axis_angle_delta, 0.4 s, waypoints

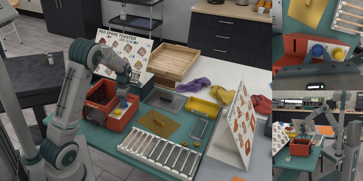R 414 313 127, 0 0 -100, -52 -85 0, 33. Base. Camera 136 -634 913, 28 77 -58, 94 -35 0

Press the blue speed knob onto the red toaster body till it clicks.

position: 0.0 0.0 0.1; rotation: -0.05 0.88 0.47 0.1; gripper: 4.8
base: 0.0 0.0 0.0
